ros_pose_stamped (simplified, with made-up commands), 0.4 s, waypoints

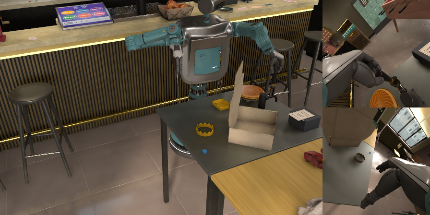R 426 -330 271, 0 0 -100, 97 -26 0, 96, tips 15 -12 123, 21 106 124, 4 106 125. L 633 190 250, 1 1 -100, 8 -100 -1, 20, tips 14 -28 124, 24 -62 125, 7 -63 125. Base. Camera 2015 -948 997, -82 26 -50, 32 95 -3
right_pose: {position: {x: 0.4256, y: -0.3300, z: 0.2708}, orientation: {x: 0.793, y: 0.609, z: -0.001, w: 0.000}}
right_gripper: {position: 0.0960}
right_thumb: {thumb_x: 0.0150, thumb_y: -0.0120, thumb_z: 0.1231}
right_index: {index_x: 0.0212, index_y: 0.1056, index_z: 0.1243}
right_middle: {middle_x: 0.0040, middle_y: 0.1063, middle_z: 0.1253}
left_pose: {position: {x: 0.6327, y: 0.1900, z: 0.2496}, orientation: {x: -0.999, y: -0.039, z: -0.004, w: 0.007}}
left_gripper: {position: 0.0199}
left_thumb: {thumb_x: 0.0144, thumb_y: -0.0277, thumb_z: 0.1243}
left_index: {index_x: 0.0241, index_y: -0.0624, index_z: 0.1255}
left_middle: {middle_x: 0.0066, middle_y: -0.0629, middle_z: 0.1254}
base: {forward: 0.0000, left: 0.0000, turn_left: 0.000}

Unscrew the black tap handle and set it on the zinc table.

right_pose: {position: {x: 0.4259, y: -0.3301, z: 0.2702}, orientation: {x: 0.792, y: 0.610, z: -0.002, w: 0.002}}
left_pose: {position: {x: 0.6336, y: 0.1897, z: 0.2516}, orientation: {x: -0.999, y: -0.040, z: 0.000, w: 0.000}}
left_gripper: {position: 0.0051}
left_thumb: {thumb_x: 0.0156, thumb_y: -0.0308, thumb_z: 0.1233}
left_index: {index_x: 0.0241, index_y: -0.0605, index_z: 0.1245}
left_middle: {middle_x: 0.0066, middle_y: -0.0619, middle_z: 0.1244}
